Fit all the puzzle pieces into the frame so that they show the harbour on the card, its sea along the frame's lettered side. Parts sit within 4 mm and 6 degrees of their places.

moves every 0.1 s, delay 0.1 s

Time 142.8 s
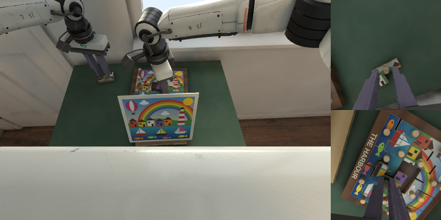C562 R497622336511599503469500595010e555530307 L433623358500600500401500514027e398535295 E500562

R500501500
R500502500
R500502499
hold
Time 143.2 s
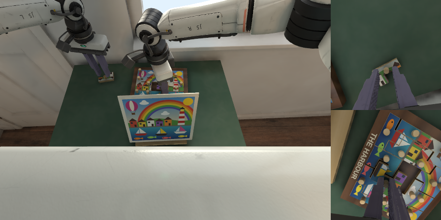C562 R497622336511599503469500595010e555530307 L433623358500600500401500514027e398535295 E500562

R500501500
hold
hold
R501502499 L499503500
R501504499 L499506500500499501500
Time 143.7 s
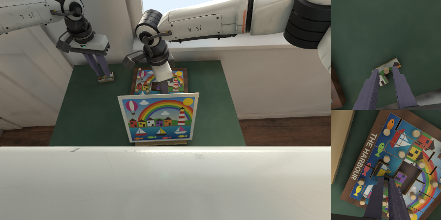C562 R497623336511599503469500595010e555530307 L433623358500600500401500514027e398535295 E500562

R501504499 L499508500
R500503500500500500510 L500508501
R500502500500500500508 L500508501
L500507500501501500473
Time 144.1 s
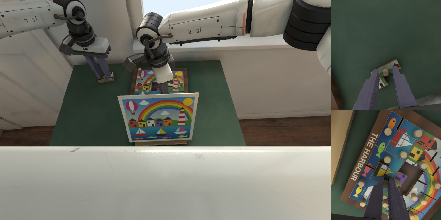C562 R498624336511599503469500595010e555531307 L432627358499600500401499513027e399537295 E500562

L500505500
L500503500500500500500
hold
hold
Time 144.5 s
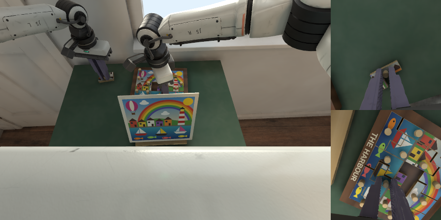C562 R498625336511599503469500595018e555531307 L432629358499600500401499514010e399538295 E500562

L500501500
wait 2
R500491500 L500492500
R501483500500500500540 L501483500500499500500
R505484500500501500540 L503476499500495500500
